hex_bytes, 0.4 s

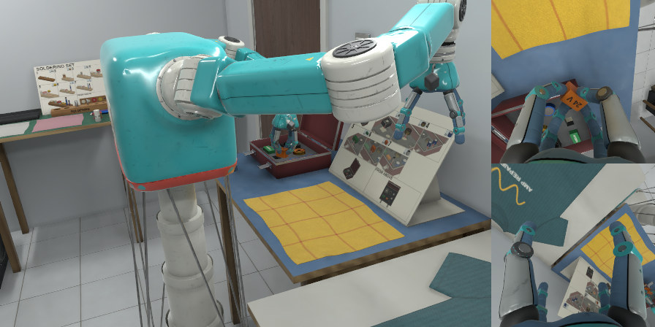R 333 276 801, 0 100 0, -34 0 94, 126, tips 0 -73 123, 72 0 123, 0 72 123, -72 0 123. L 84 505 1351, -14 99 -1, -64 -10 -76, 17, tips 0 16 123, 22 0 124, 0 -14 122, -23 0 124. Base. Camera 620, -3 37 93, 100 7 0

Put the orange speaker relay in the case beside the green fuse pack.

8008008008008008000008008008008008008008008008008008008005E55FF7DF854799B94FB5800800800800800800800800800800800800800800800
